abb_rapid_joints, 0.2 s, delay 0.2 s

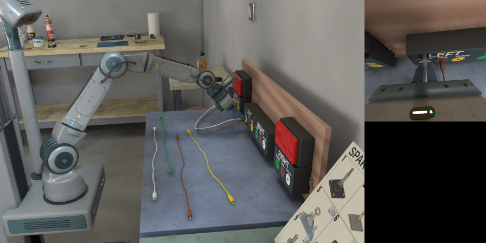R joints -31 34 -25 78 8 29 9, 764 157 76, 67 1 -75, 1 -100 0, 11. Torso joints 279. Base. Camera 456 -1149 589, 5 93 -37, 100 -6 -4
MoveAbsJ [-31.4,34.3,-24.9,78.3,8.3,28.9,9.0], vmax, fine, tool0;
g_MoveTo 10.6;
Set_torso [279.3];
Set_base [0.0,0.0,0.0];

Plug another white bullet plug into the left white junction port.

MoveAbsJ [-31.2,34.1,-24.7,78.6,8.4,28.6,8.7], vmax, fine, tool0;
g_MoveTo 25.6;
Set_base [-0.2,0.0,0.0];
